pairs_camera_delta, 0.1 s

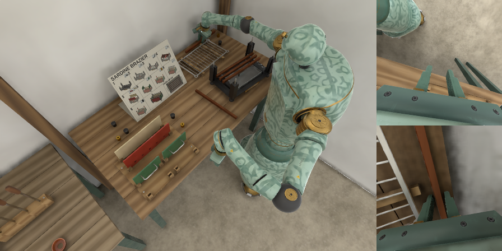R 92 -632 1666, -16 35 92, -70 -70 14, 25. L 145 162 1039, 3 53 85, -61 69 -40, 34. Base. Camera 1912, -4 -52 -85

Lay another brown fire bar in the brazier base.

R: position x=+0 y=+0 z=+1 grip=-25 | L: position x=+0 y=+0 z=+0 | base forward=+0 left=+0 turn_left=+0.0
